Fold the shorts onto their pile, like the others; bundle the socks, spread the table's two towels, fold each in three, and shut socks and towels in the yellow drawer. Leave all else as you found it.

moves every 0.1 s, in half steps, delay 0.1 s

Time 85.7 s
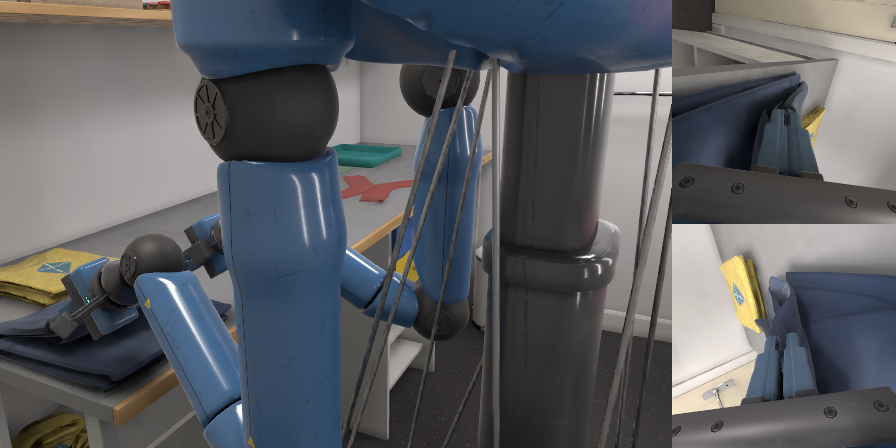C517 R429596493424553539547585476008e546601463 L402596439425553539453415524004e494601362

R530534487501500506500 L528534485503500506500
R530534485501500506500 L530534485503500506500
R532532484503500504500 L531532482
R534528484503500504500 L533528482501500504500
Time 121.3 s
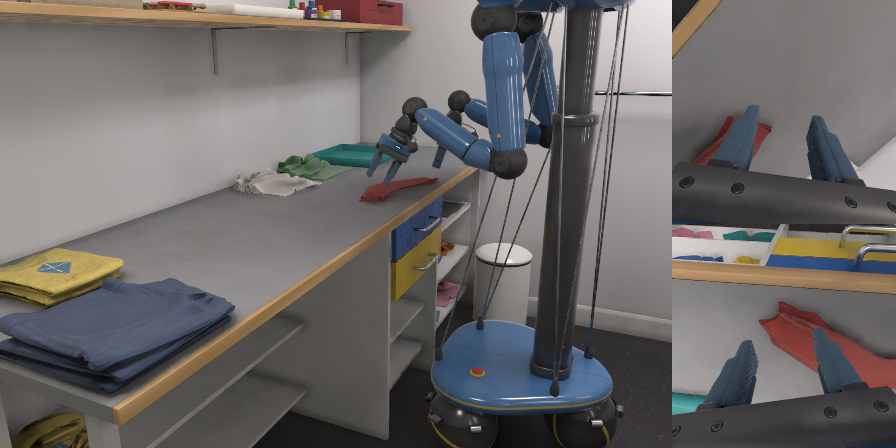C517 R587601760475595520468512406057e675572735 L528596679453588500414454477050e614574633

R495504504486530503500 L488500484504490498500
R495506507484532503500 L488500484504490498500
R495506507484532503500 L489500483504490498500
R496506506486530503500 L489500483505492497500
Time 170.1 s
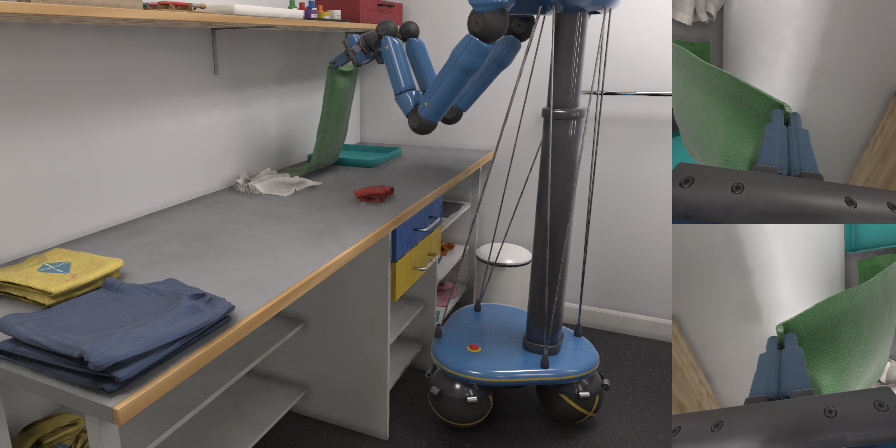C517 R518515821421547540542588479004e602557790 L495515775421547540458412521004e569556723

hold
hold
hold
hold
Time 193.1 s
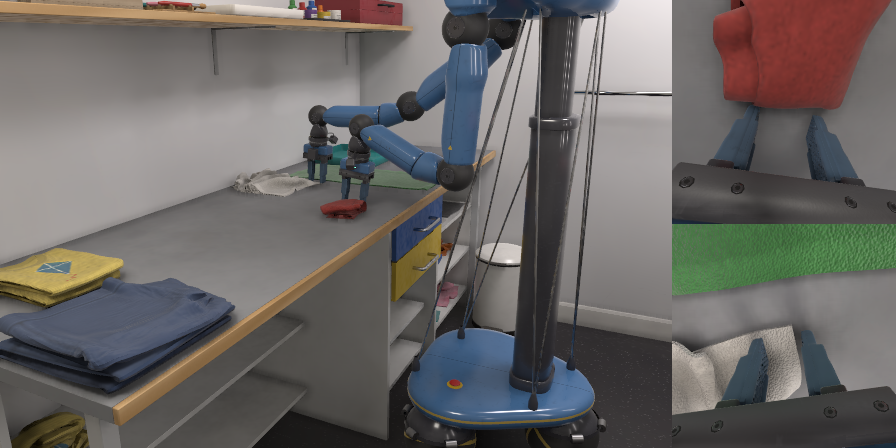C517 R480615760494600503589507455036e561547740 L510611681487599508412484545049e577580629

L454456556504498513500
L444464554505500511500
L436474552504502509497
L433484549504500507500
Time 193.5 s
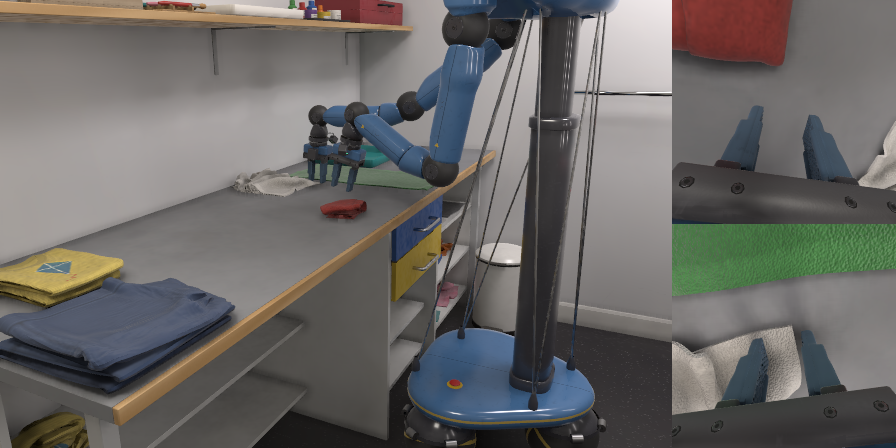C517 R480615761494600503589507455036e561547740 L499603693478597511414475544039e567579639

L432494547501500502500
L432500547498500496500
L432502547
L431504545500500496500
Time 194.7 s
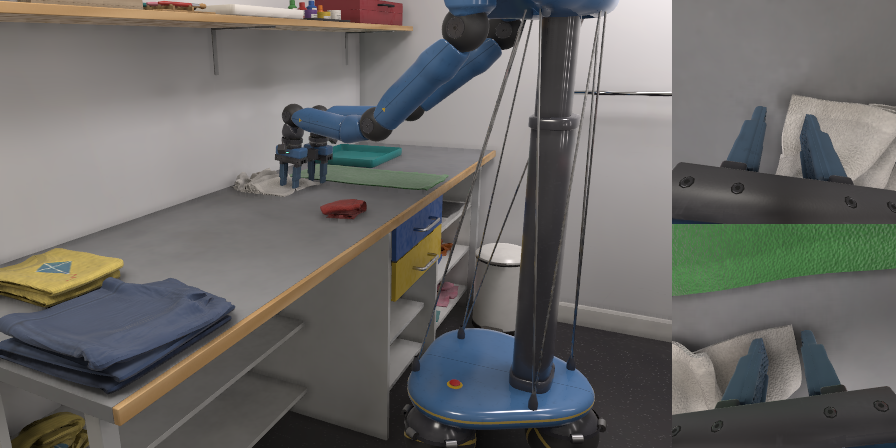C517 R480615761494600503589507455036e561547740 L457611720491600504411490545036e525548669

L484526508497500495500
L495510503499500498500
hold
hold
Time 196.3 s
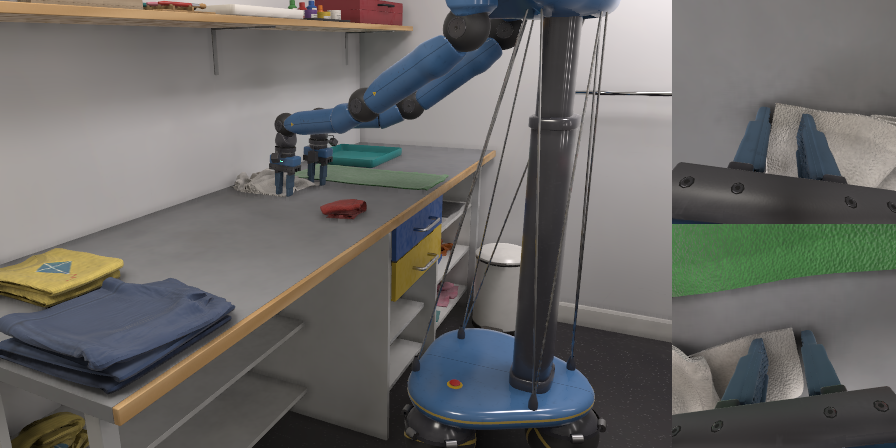C517 R479617761493600504589508455023e560546740 L454617722492600504411491545022e520539673

R493506504502500504500 L493504504502500504500
R496506502503500505493 L495504503503500505492
R495506503504500509500 L493504504504500507500
R495506503504500509500 L495504503504500509500
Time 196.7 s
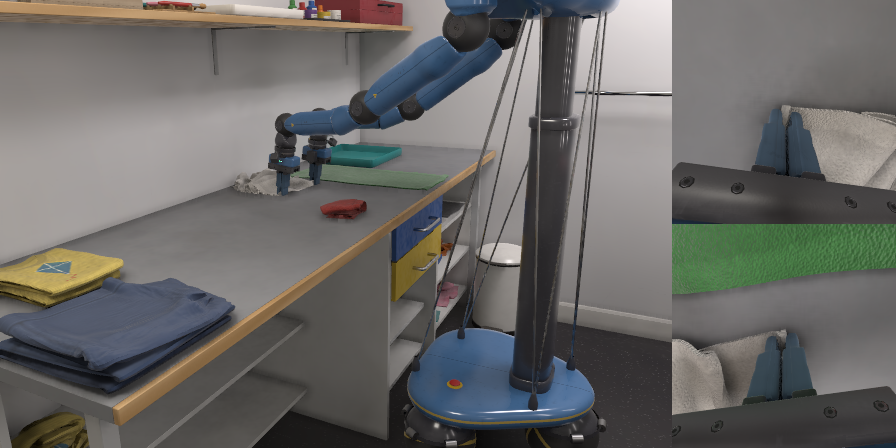C517 R477617762488599506588514455006e561548739 L452616723488599506412486545006e521542672

L496504502503500505503
hold
hold
L498504501500500500495
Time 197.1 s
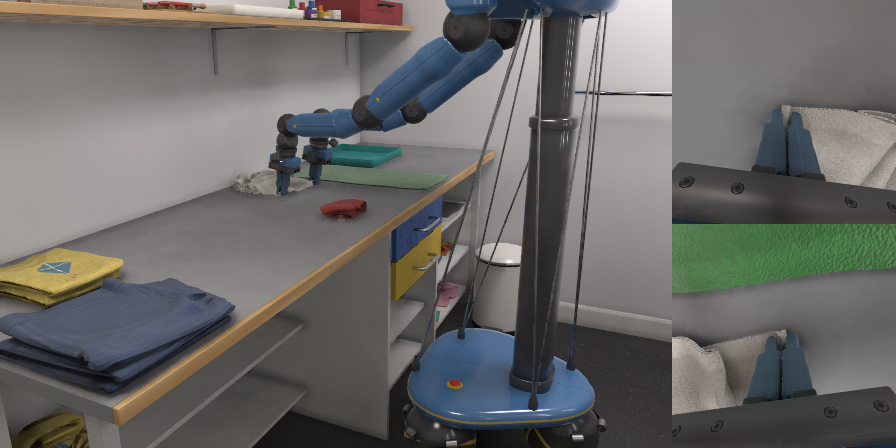C517 R477617762485599507588516456006e562549739 L452617723485599507412484544009e523544671

hold
hold
hold
hold
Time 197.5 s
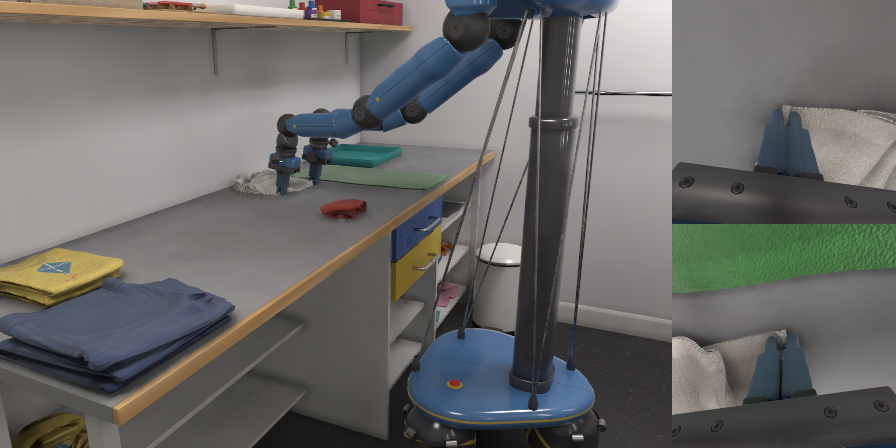C517 R477617762485599507588516456006e562549739 L452616723485599508412483544005e523544671

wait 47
R499490503502500504500 L505490497502500504500
R496472504504500509500 L510472493504500507500
R495450503506500513500 L512450488506500513500
R496432502508500516500 L513430485508500516500
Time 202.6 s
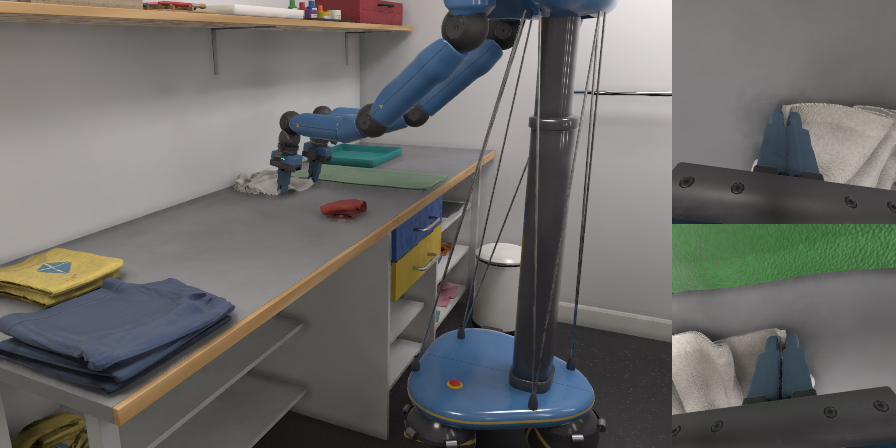C517 R476613763481598509587521456006e565552739 L453613722481598509413479544005e526550668

R499422503509500518500 L513424485509500518500
R498422501510500520500 L506422490510500520500
R498424501510500520500 L501422493510500520500
R500424500510500520500 L497422495511500521500
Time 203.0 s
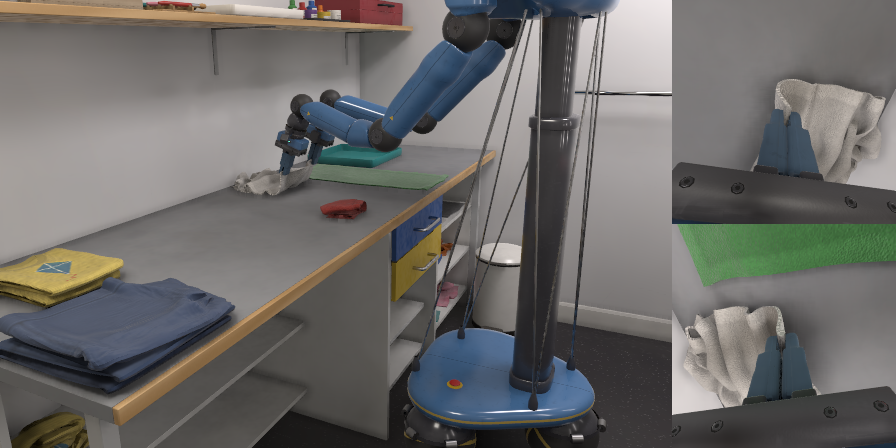C517 R476596763468593516583536458006e570557736 L455596719468593516417464542004e534559662

R501422497511500521500 L497422495511500521500
R504422498511500521500 L499422494511500521500
R504422498511500521500 L500420496511500521500
R505422497510500520500 L500422496510500520500
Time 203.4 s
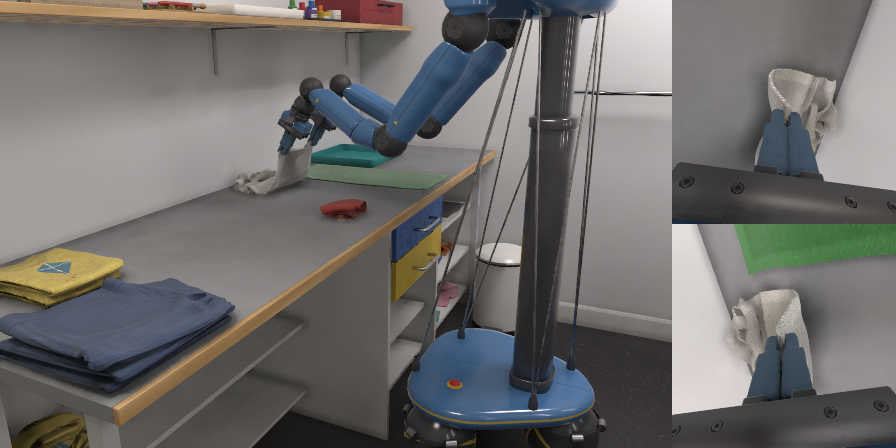C517 R476577763452584524575554462006e575562734 L454576718452584525425446538004e538563660

R505422497510500520500 L500422496510500520500
R507422496510500520500 L502422495511500521500
R508424494510500520500 L508422494511500521500
R510422493510500520500 L510422493511500521500
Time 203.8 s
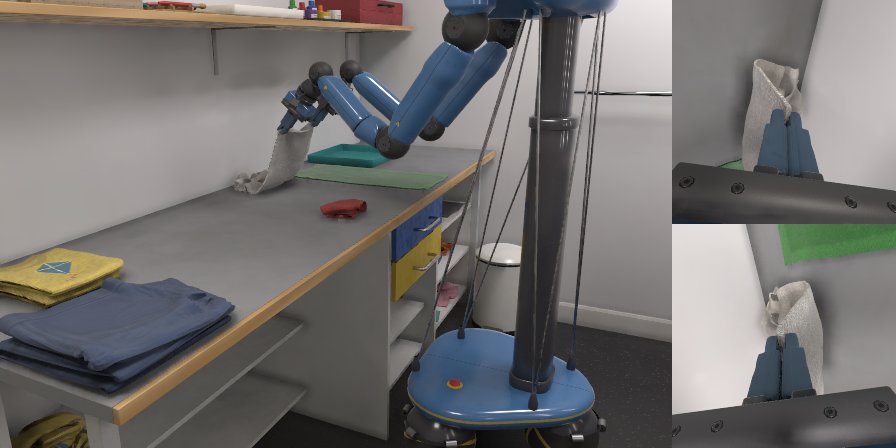C517 R478559762440574530566567467006e577563732 L455559717440574531434433533004e540564659

R511420490510500520500 L512422492510500520500
R512420492511502521500 L512420492510500520500
R512422492510500520500 L513420494510500520500
R512424492510500520500 L513422494510500520500
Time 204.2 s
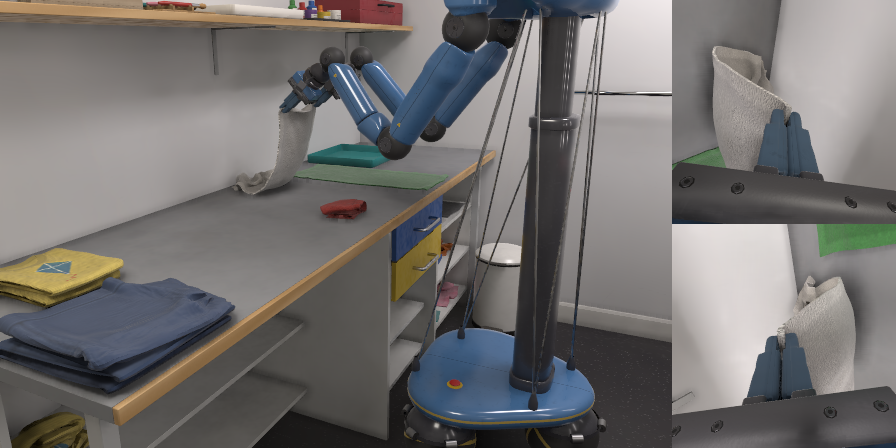C517 R480544760431563535556578471006e577564731 L457544715431563535444422528004e541565659

R513422494509500518500 L514422493507500519500
R514422493507500514500 L514422493508500516500
R516422492507500514500 L514422493507500514500
R514426493507500514500 L514426493507500514500
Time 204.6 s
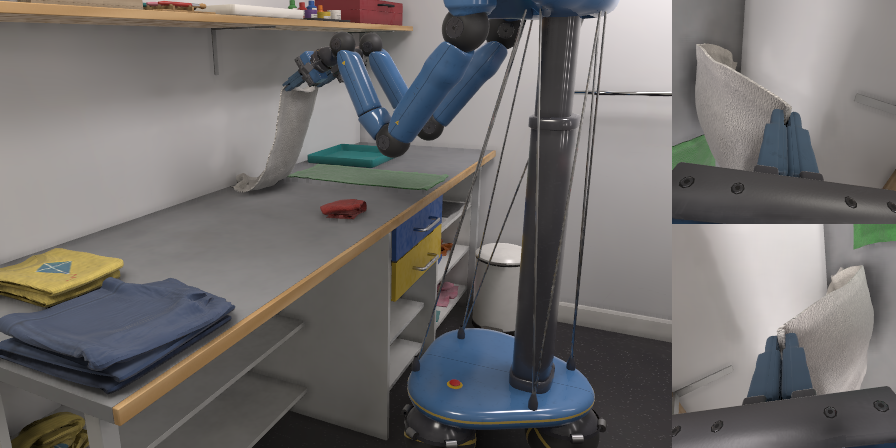C517 R484525758423550539545587477006e574561730 L461524713423550539455414523004e539562662

R511440495507500510500 L513440494506498513500
R509458496504500507500 L509456496504500509500
R505476497 L505476497
R502492499501500502500 L502492499501500502500
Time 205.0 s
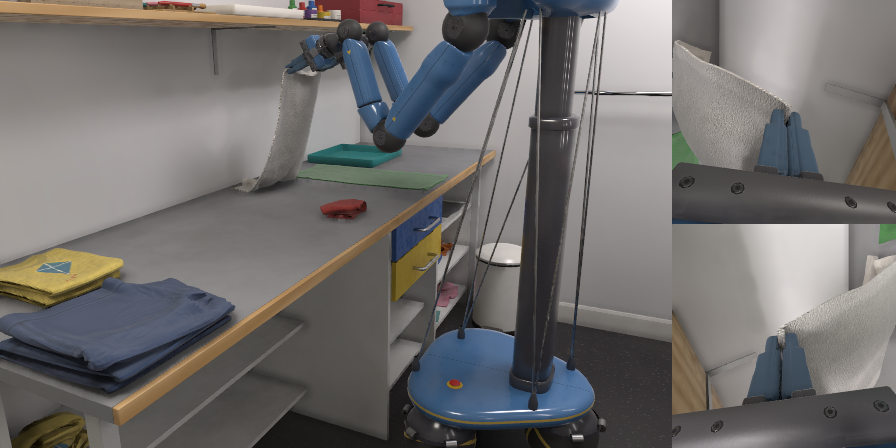C517 R485515757420544540539590480006e571559729 L463515712420544541461410520004e537560665

hold
hold
hold
hold
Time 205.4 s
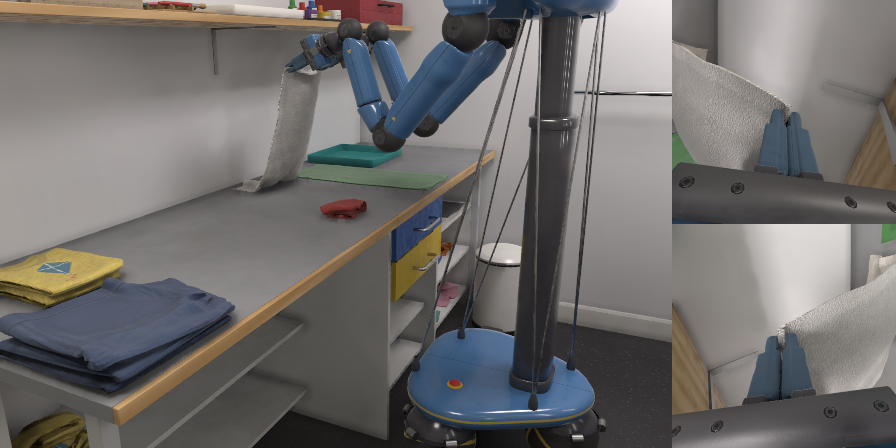C517 R485515757420544540539590480006e571559729 L463515712420544541461410520004e537560665

hold
hold
hold
hold
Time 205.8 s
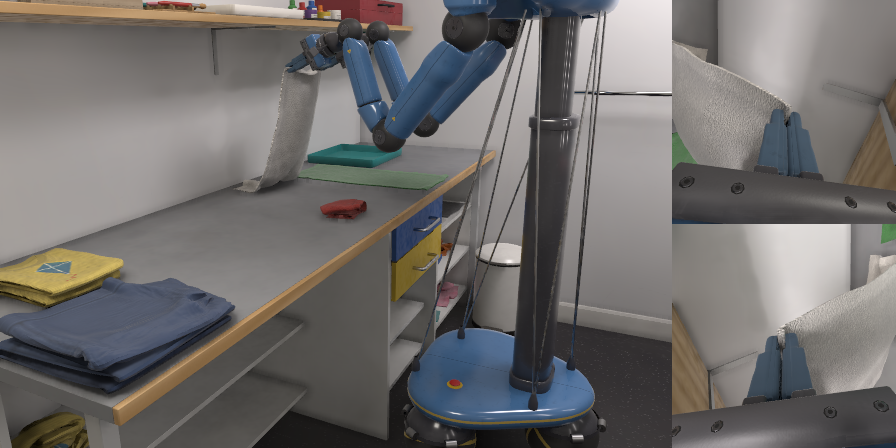C517 R485515757420544540539590480006e571559729 L463515712420544541461410520004e537560665

hold
hold
hold
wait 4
R513512496499500498500 L513512494
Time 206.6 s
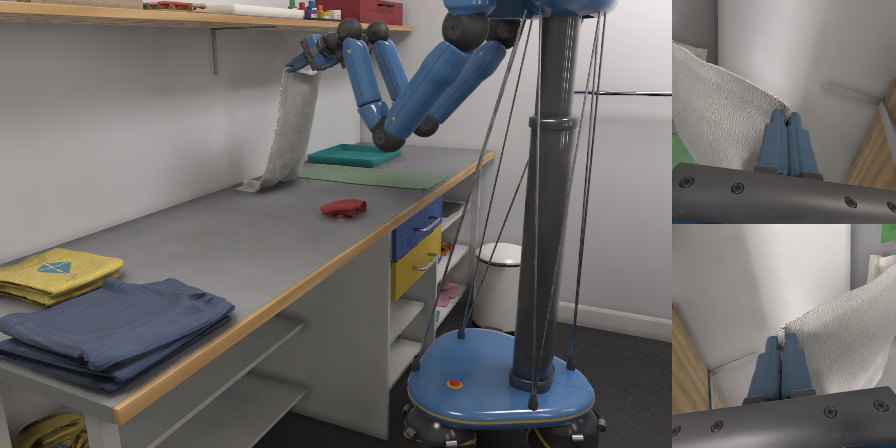C517 R485515757420544540539590480006e571559729 L463515712420544541461410520004e537560665

R526526489 L524526486499500498500
R539538485498500496500 L537540480498500496500
R548548480497500495500 L547548474497500495500
R554556478497500495500 L551554472497500495500
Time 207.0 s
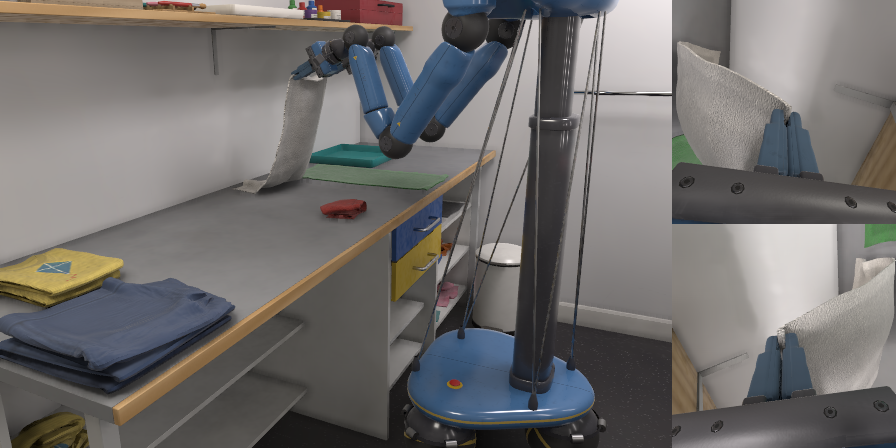C517 R493523754421547540542588479006e579565727 L470523708421547540458412521004e544566660

R554558478497500495500 L549558473497500495500
R552558479496500493500 L547558474497500495500
R550558480496500493500 L548558476496500493500
R549560478496500493500 L548560476496500493500
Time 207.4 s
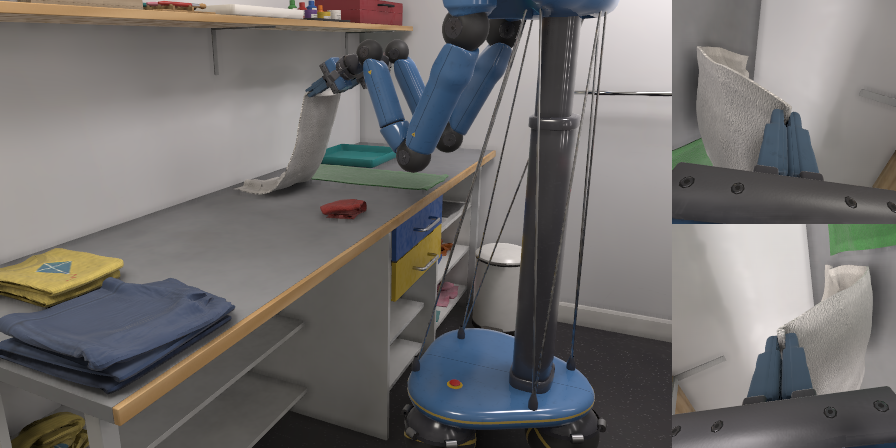C517 R505536749423551538546586477006e593573725 L481536702423551539454414523004e556574650

R549562478496502491500 L548560476496500491500
R548560476495500489500 L548562476494500487500
R547562477493500486500 L547564474493500486500
R545564478493500486500 L547564477493500486500
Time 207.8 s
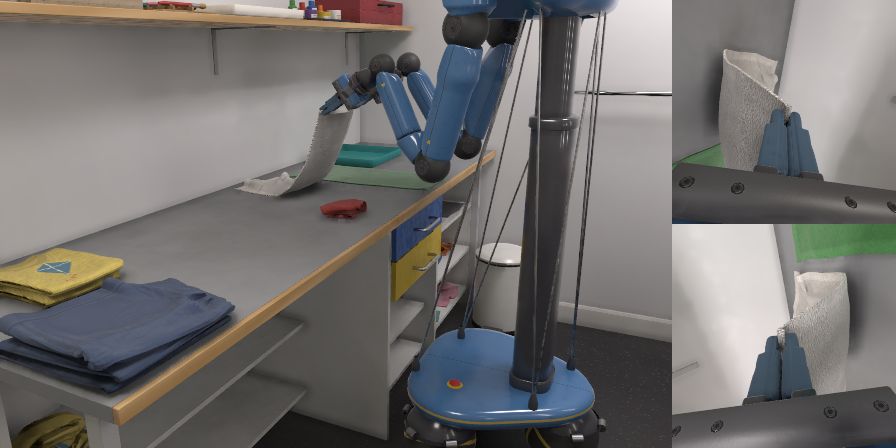C517 R515550744428559536552581473006e608578723 L492550697428559537448419527004e568579640

R545564478493500486500 L545564478493500486500
R547564477493500486500 L545564478493500486500
R547564477493500486500 L547564477493500486500
R547564477493500486500 L547564477493500486500
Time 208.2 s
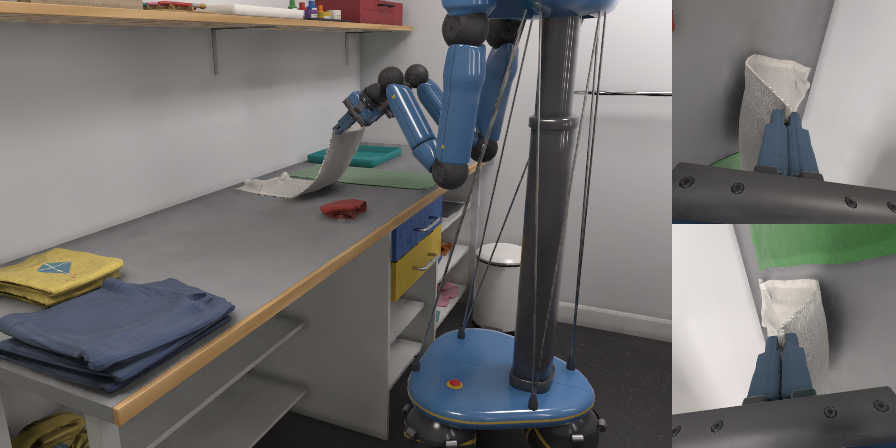C517 R525564739434568533560573469006e621580723 L502564692434568533440426531004e578580629

R547564477493500486500 L547564477493500486500
R547566477493500486500 L547566477492500484500
R547566477492500484500 L547566477491500482500
R547564477491500482500 L547564477491500482500
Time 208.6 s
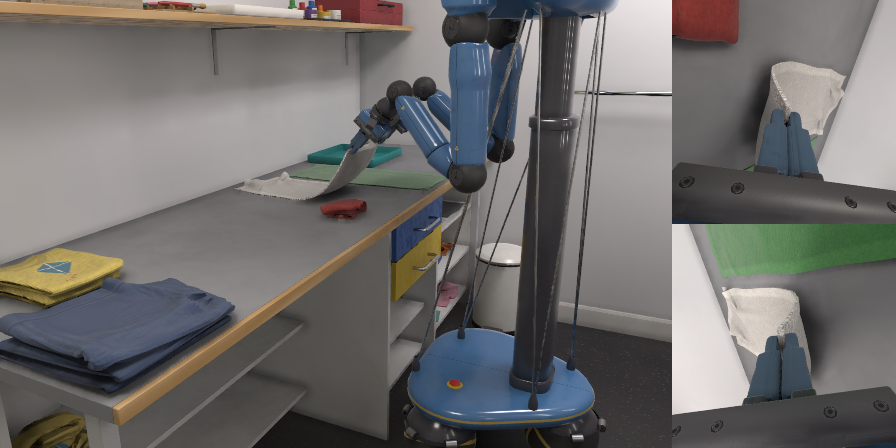C517 R536579734442576529568565465006e634580724 L512579687443577529432436535004e587580619

R547564477490500480500 L547564477490500480500
R547564477490500480500 L548564476490500480500
R548564476491500482500 L548564476490500480500
R548564476491500482500 L548564476491500482500
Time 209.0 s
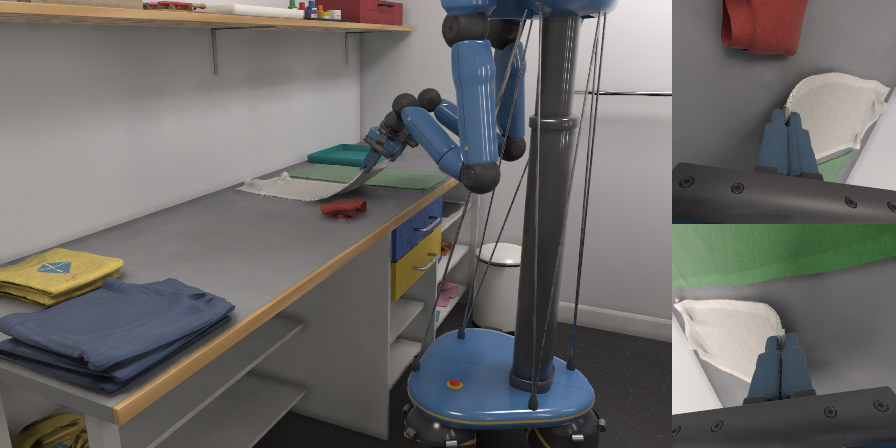C517 R546593728454586524576552461006e644579725 L522593681454586523424448539004e593578611

R548562476490500480500 L548562476490500480500
R550558475489500479500 L550558475489500479500
R550552475489500479500 L552554474488500477500
R547552477488498477500 L547552477488500477500
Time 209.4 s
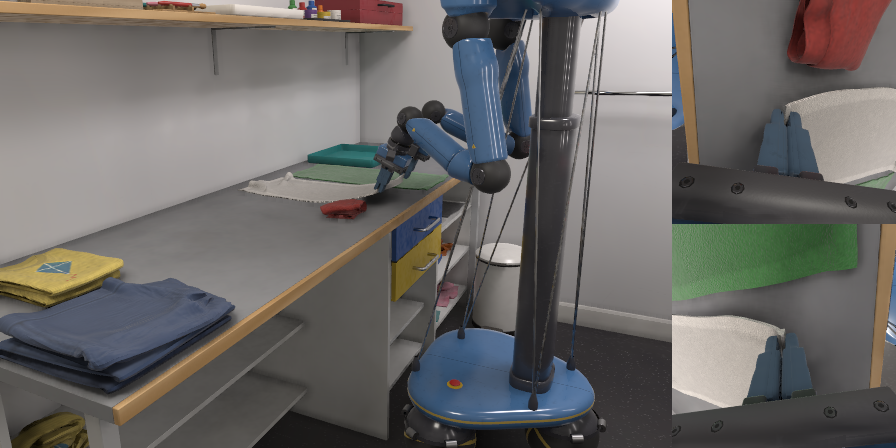C517 R557606723468593517583537458006e650578727 L533606676467593516417464542004e596576604

R539550480489500479500 L539550480488500477500
R527538487491500482500 L527538487493500481500
R514524493493500486500 L514524493496500487500
R505512497 L505512497496500493500
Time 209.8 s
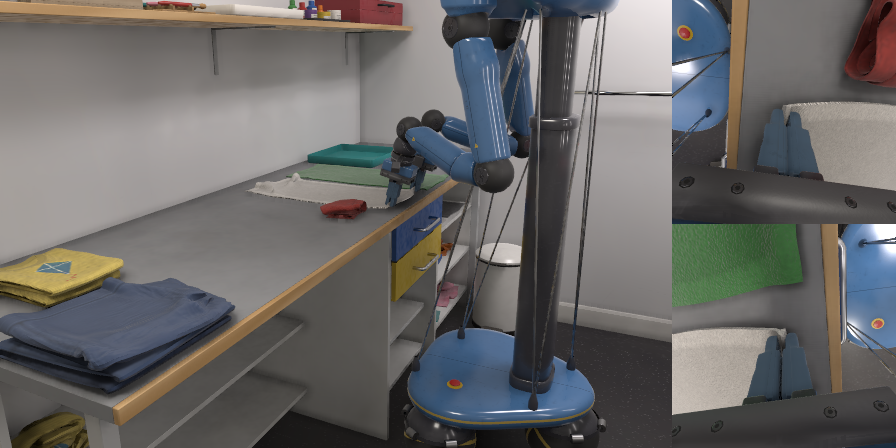C517 R563615720481598510587522456006e651578727 L539615673480598510413478544004e597576604

hold
L501498502499500498500
hold
L500500500
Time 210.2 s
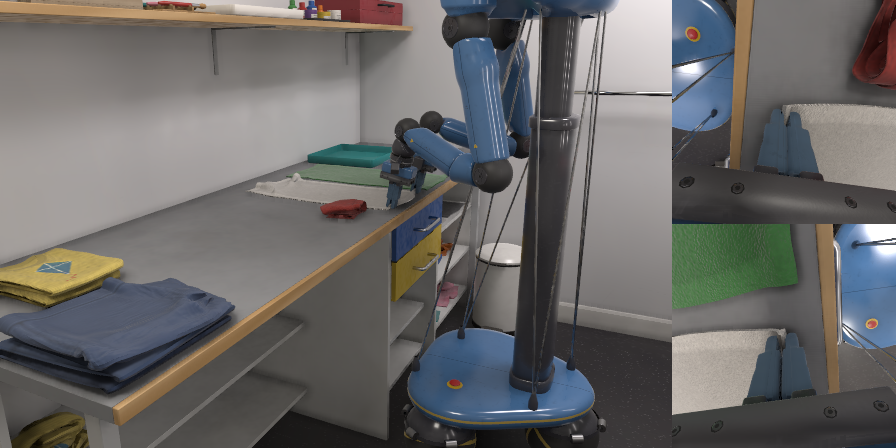C517 R563615720481598510587521456006e651578727 L539615673482598509413479544004e597576605

hold
hold
hold
L502502499
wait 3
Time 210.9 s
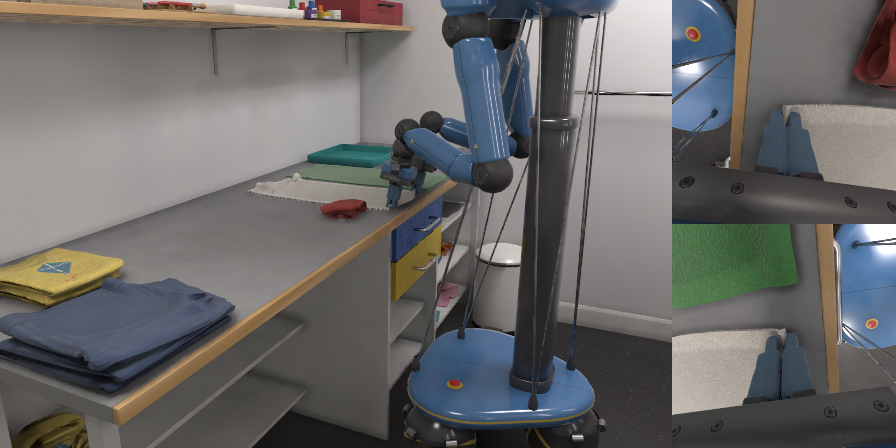C517 R563615720481598510587521456006e651578727 L540615673482598509413479544004e597576605

R500506500497500495500 L500504500497500495500
R502510499496500491506 L500510500496500493510
R504508498496500491500 L502508499496500493508
R505504497496500493517 L505506497496500493520
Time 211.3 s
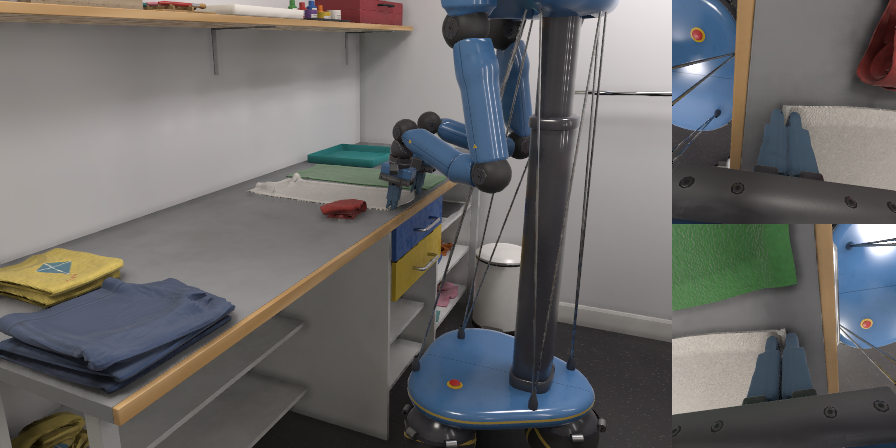C517 R563616720486599508588516455006e648578726 L540616673485599508412483545004e596577606

R509504496497500495500 L509506496496500493500
R509502496497500495518 L511504495496500493525
R513502494497500495500 L513504494497500495500
R514502493 L513504491
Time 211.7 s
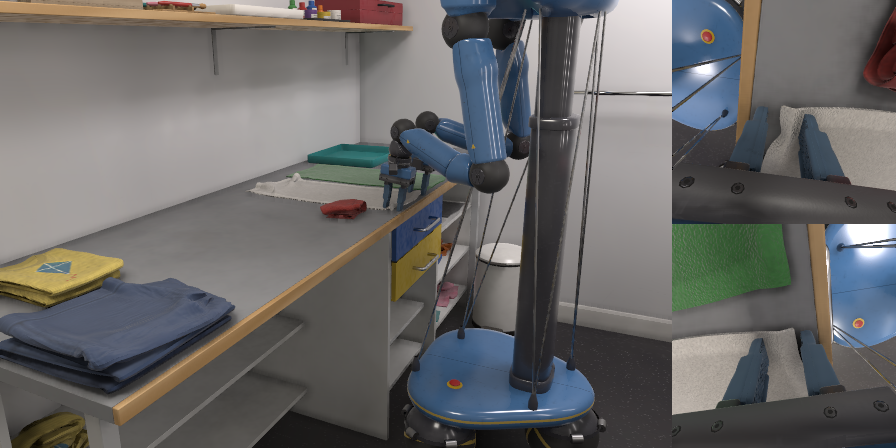C517 R565617719489599506588512455035e648578725 L541616672489599506412487545034e595577607

R509492496503500505500 L512494492503500505500
R502482499507500514500 L504482496507500514500
R496472502508498516500 L496472502508500516500
R496470502506498513500 L495472503506500513500
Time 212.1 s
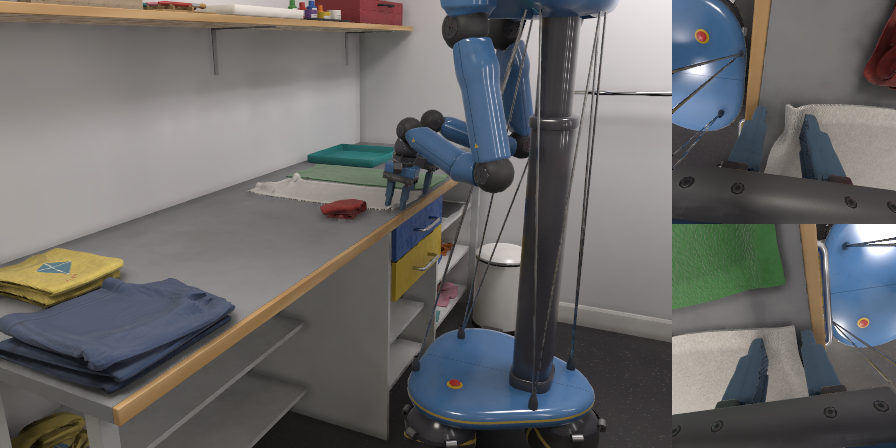C517 R566613718482598509587521456036e652577727 L542613671481598510413479545035e597575602

R495482503504500507500 L495482503
hold
hold
hold
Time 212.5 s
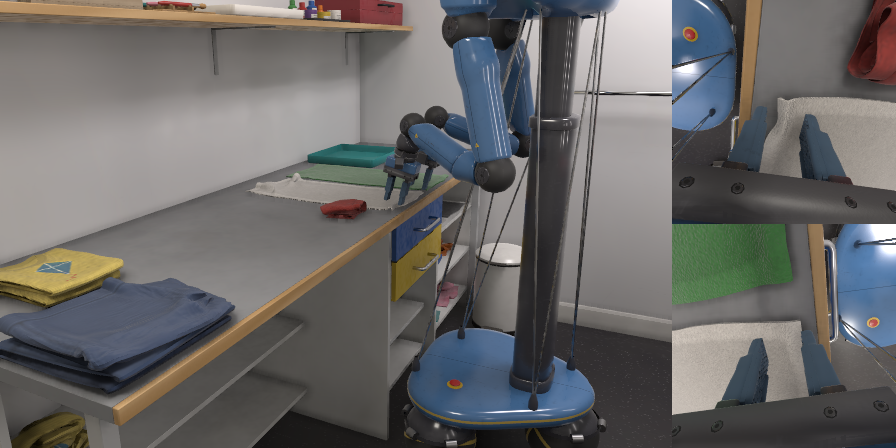C517 R565611719479597511587524456036e652577728 L541611672479597511414476544035e597575602

R486486507503500505497 L487488509503500505497
R468472516506500513492 L469474518506500513492
R447460528510500520500 L448460530510500520500
R434452537512500523490 L434450537512500525494
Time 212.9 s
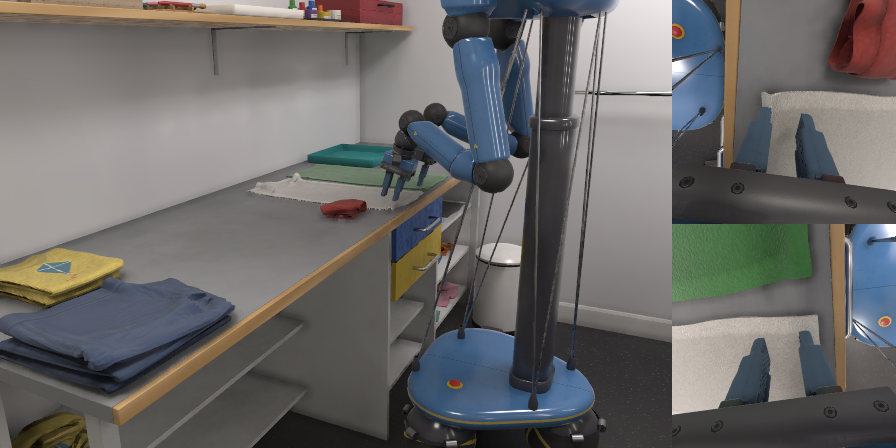C517 R558605722470594515584533458028e649578727 L535606675470594515416467543027e596576605

R424450540513500527500 L427450541513500527500
R422456541513500527496 L423456543513500527496
R422466541511500521500 L421464544511500521500
R420474542509500518497 L419472544509500518500
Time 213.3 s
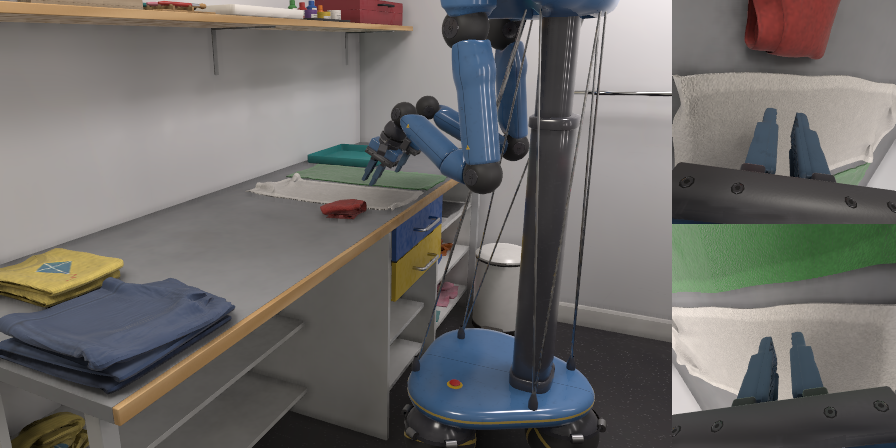C517 R541596731454586523577552462018e641580724 L518596685454586524424448539017e590579614

R419478544507500514500 L419478544507500514500
R419480544506500513497 L418482543505500511495
R418482543505500511500 L418482543505500511500
R417484544505500511500 L419482544505500511497
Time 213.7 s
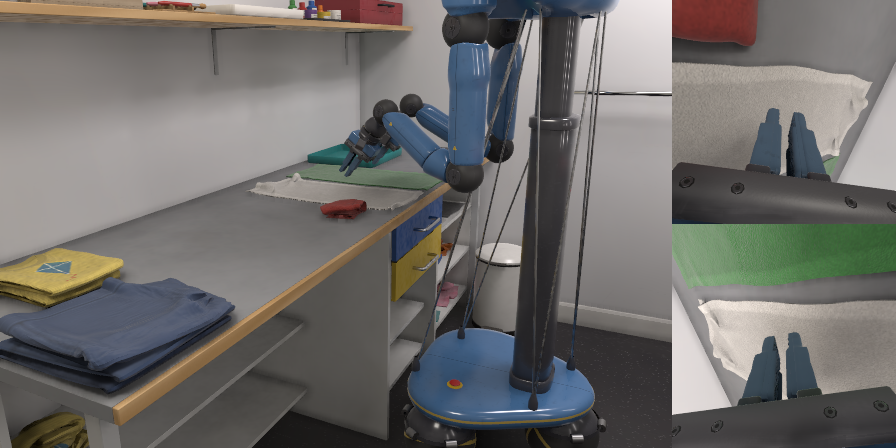C517 R523592741446580527571560464012e627580723 L500592695446580528429440536012e581580626

R418484543505500511500 L419484544505500511500
R418486543505500511497 L419486544505500511500
R418486543505500511500 L418486543505500511500
R418488543505500511500 L418488543505500511500
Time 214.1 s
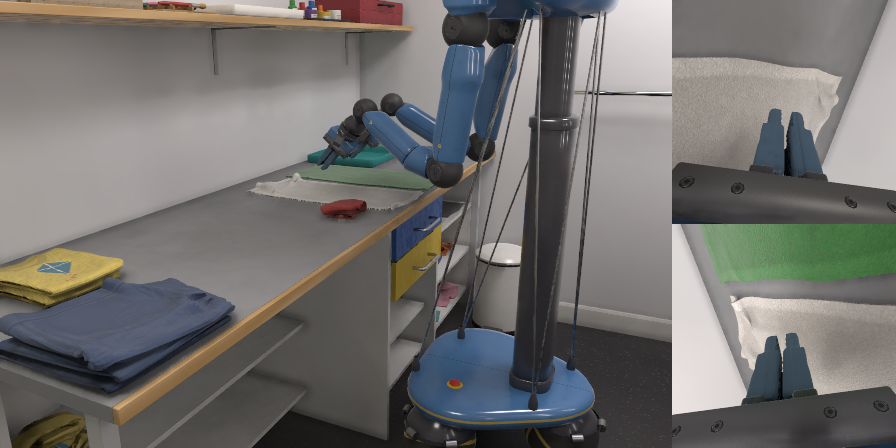C517 R505589751440574530566567467007e612579725 L482589705440574530434433534009e569579637

R418490543505500511500 L417490544505498511500
R418492541505500511493 L418492543505500511491
R418494541505500511500 L418492543505500511500
R419494540504500509500 L422494541505500511500
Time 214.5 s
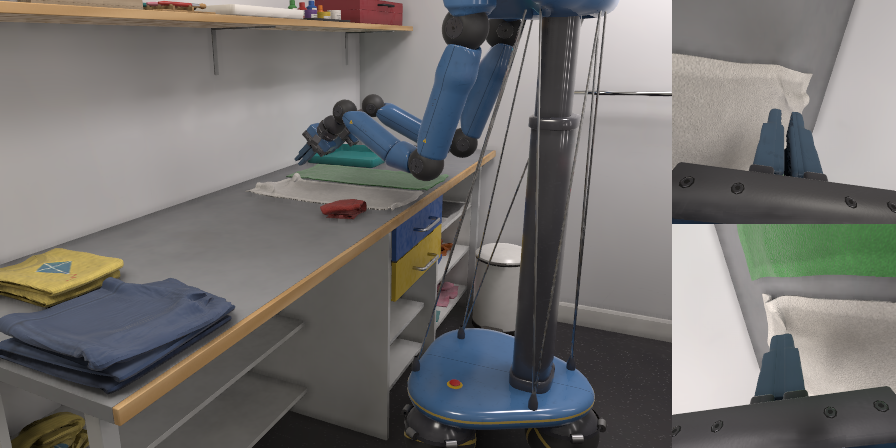C517 R487587761435568533561573470000e599575728 L463587714435568533439427531006e558575646

R436496534504500507500 L436496534504500509500
R455498522503500505500 L456498524503500505500
R478498509500500504500 L479500512
L495498503
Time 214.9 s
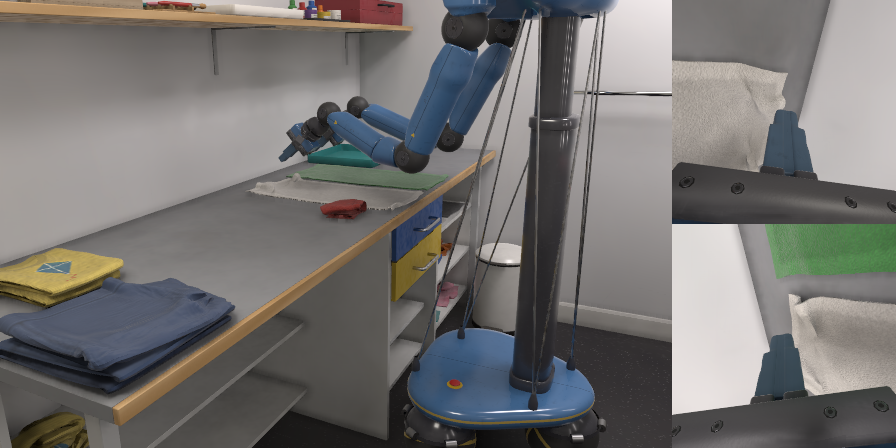C517 R476586767432565534558576471000e591572731 L453586720432565534442424529000e551572651

R502500499
R502500499
R500502500 L502502499
R500510500e502510499 L500512500e502512499
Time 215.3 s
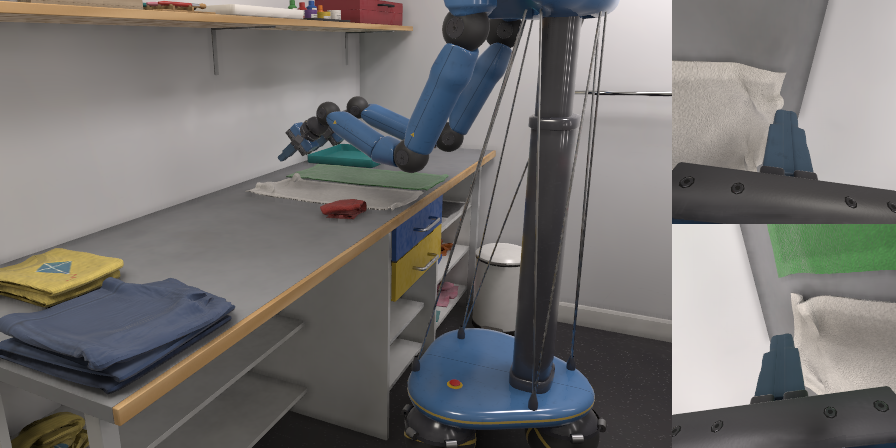C517 R476586767432564534557576471000e591572731 L453586720432565534443424529000e551572651

R500526500e500526500 L500526500e502528499
R502540499e502540499 L500540500e502540499
R500548500e502544499 L500548500e504544498
R500550500e502544499 L500550500e504544498
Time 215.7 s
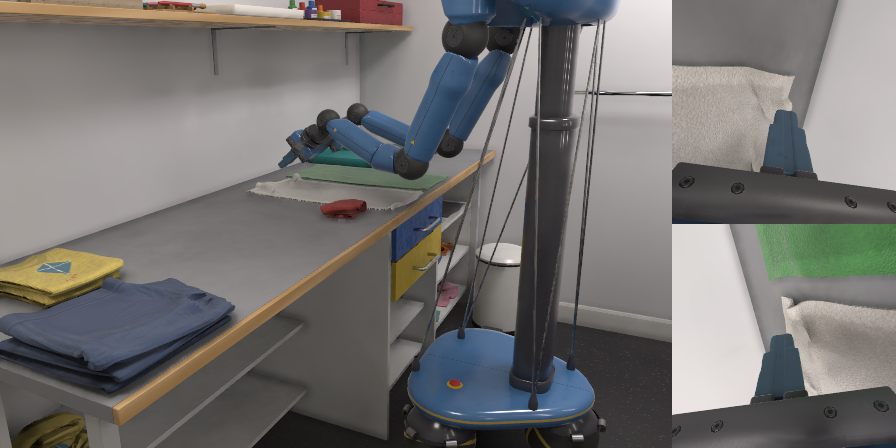C517 R476595767432565534558576471000e592579731 L453595720432564534443424529000e552580651

R500544500e502542499 L500544500e502542499
R500538500e500540500 L502538499e502540499
R500528500e497538499 L502528499e498538501
Re497526499 L500514500e498526501
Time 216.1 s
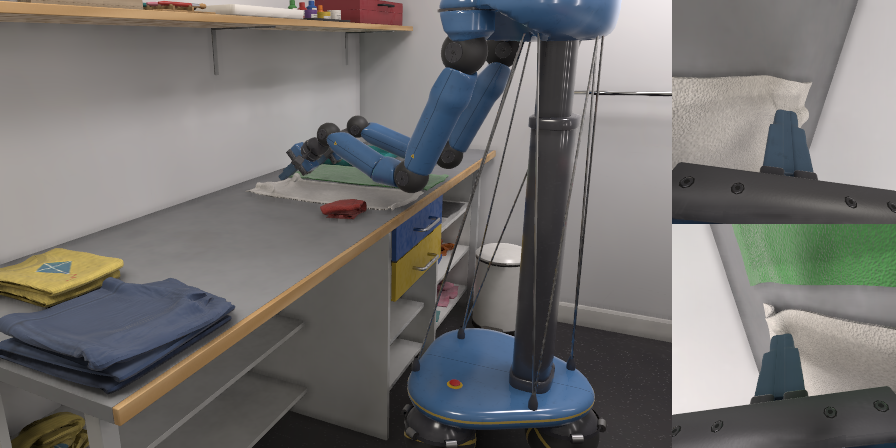C517 R476604767432565534557576471000e592588731 L453603720432565534442424529000e552589651

hold
hold
R502502499
hold
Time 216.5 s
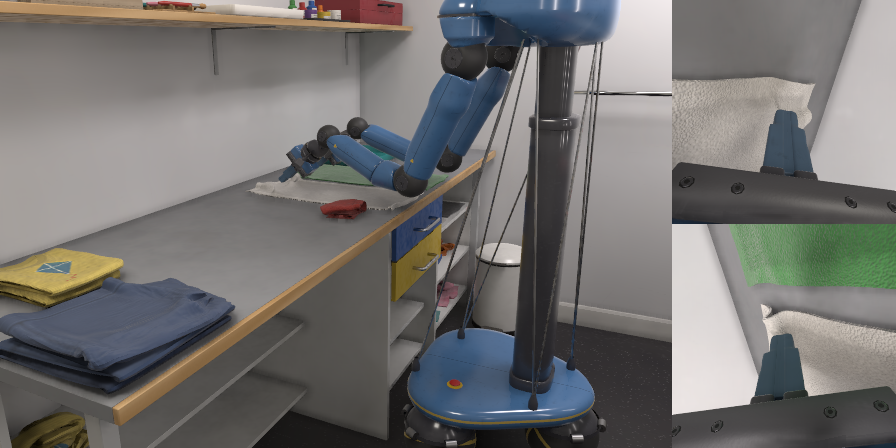C517 R476604767432564534557576471000e591589731 L453604720432564534443424529000e551590651

hold
R491500504 L492500506
R480500510 L479500512
R468500516 L463500520
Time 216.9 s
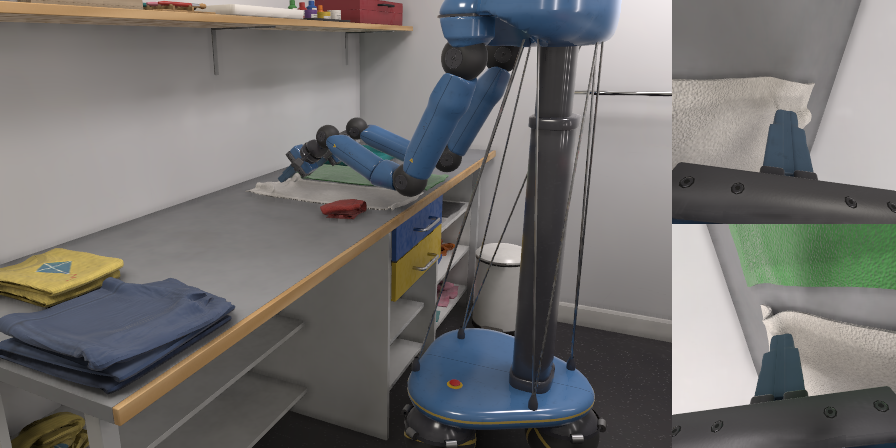C517 R474604768432564534557576471000e589588732 L451604721432565534442424529000e550589652

R456502520 L453502526
R453504521 L449504528
R454506520 L450506529
R457506521 L450506529
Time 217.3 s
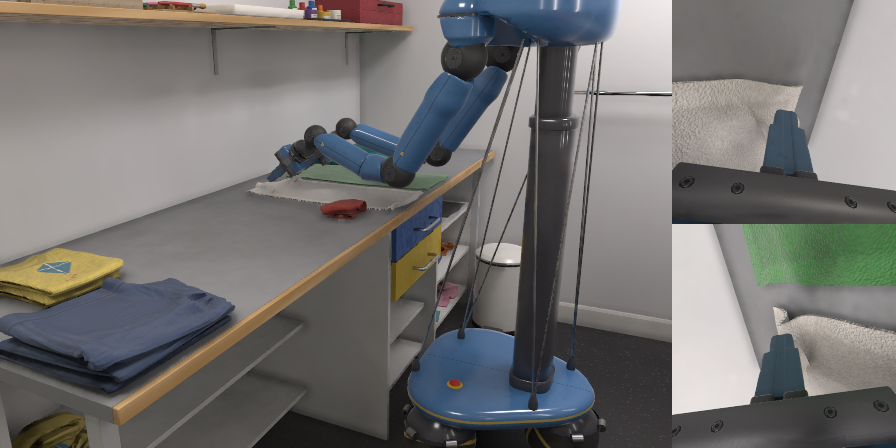C517 R464605772432565534558576471000e581583734 L440605728432565534442424529000e541583658

R457508521503500501500 L449506528
R459512520 L451510527
R462518519500500500500 L453516526
R468526516 L458528523
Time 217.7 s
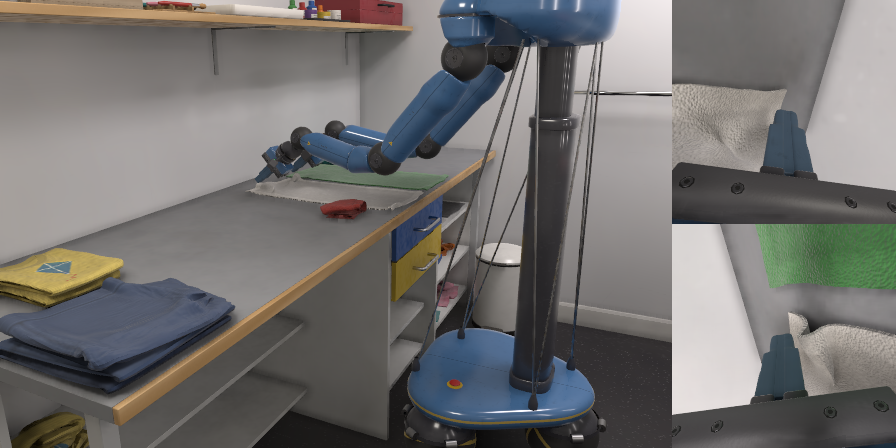C517 R455608777432564535558577471000e573577737 L429607734432565534442424529000e532574665

R473536513 L465538520
R484536508 L479536511
R495530503 L491530504
R500516500 L500518500
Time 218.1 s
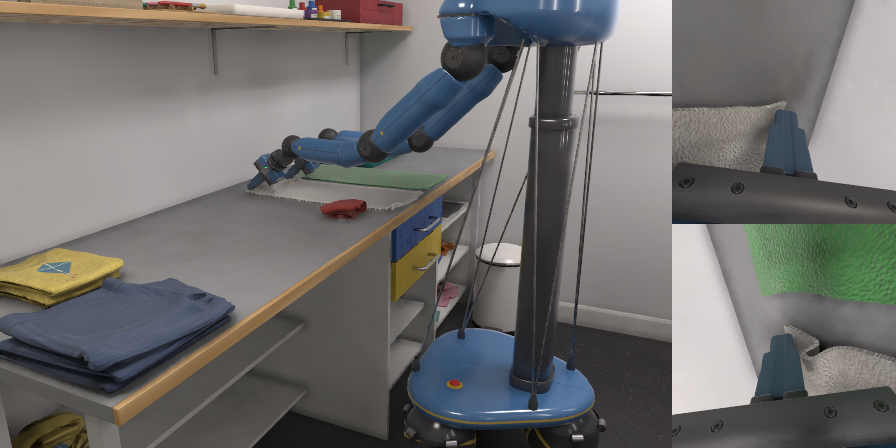C517 R451615779432564535558577471000e569573739 L423614737432565534442424529000e527568668

L502508499
hold
hold
R498510501 L499508498
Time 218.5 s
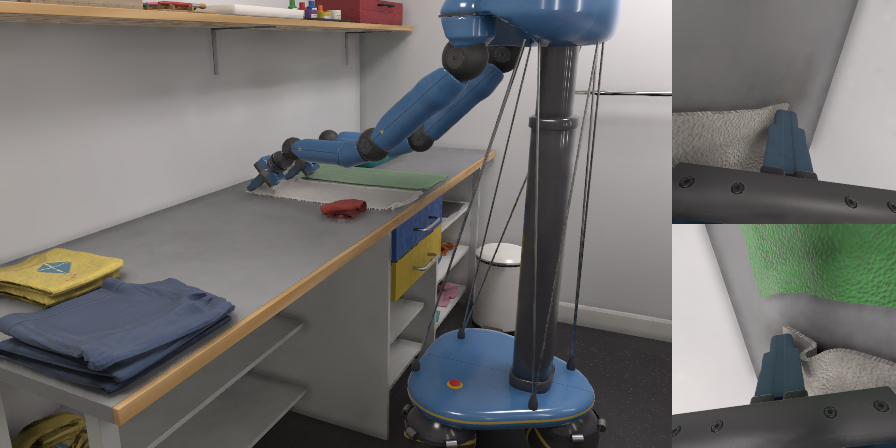C517 R451615779431563535557577472000e569573739 L423615737431564535443423529000e526567668

R494510505 L496508496
R488508508 L492508493
R485508510 L490508489
R484508512 L490508489
